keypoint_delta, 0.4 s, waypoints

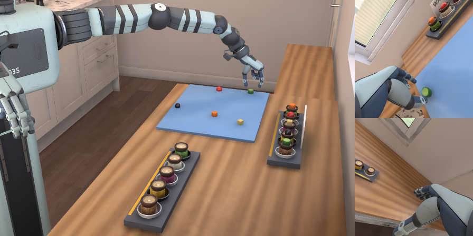R -307 354 719, 0 100 0, 74 0 -67, 81, tips 13 -10 103, 18 89 104, 3 90 105, -11 90 102. L 286 591 1520, 0 100 0, -97 0 25, 24, tips 13 -14 105, 12 -65 106, 5 -37 62, -8 -34 55. Base. Camera 639, 0 43 90, 100 0 0

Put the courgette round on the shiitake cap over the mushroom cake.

R500500500 L499500499496499502504499499t500500500i500500500m500500500r500500500 B500500500
